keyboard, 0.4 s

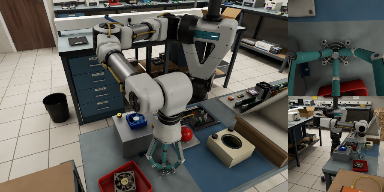R 64 516 356, 0 100 0, -16 0 -99, 12, tips 0 -14 198, 10 6 198, -10 5 199. Camera 531, 0 56 83, 100 0 0

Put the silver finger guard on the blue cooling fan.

> a1 r33 w2 k10 j2 x12
